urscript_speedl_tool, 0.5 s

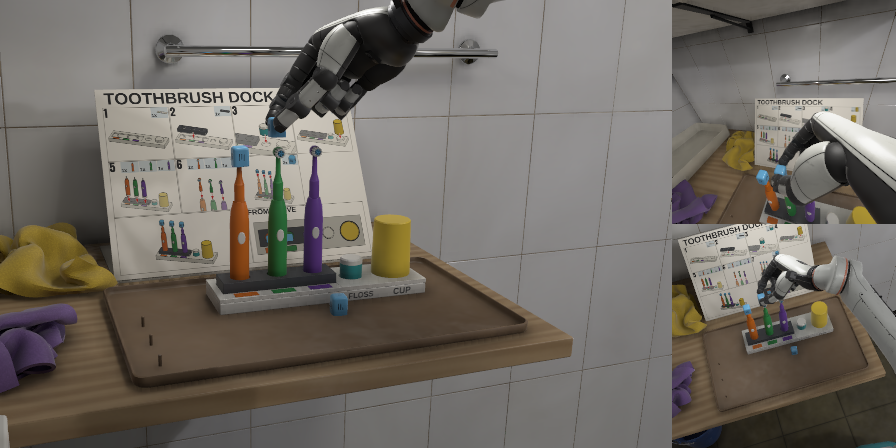R -67 132 1035, -62 75 -22, -34 0 94, 5, tips 22 49 177, 22 88 178, 10 62 99, -14 58 88, -31 57 80. Camera 1190, 1 26 97, 100 -3 0

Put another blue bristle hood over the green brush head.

speedl(in_tool([-0.011, 0.006, 0.002, 0.03, -0.01, -0.03]), a=5)
rq_move(253)
set_thumb([0.000, 0.000, 0.000])
set_index([0.000, 0.000, 0.000])
set_middle([0.000, 0.000, 0.000])
set_ring([0.000, 0.000, 0.000])
set_little([0.000, 0.000, 0.000])
